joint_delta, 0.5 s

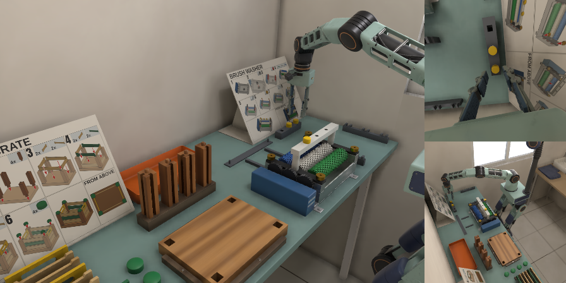R joints 6 68 -38 55 38 68 44, 643 -249 87, 0 0 -100, 99 13 0, 42. Torso joints 385. Base. Camera -48 1045 654, 60 -66 -45, -74 -68 0

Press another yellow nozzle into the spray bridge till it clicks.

R503523510499505477499500
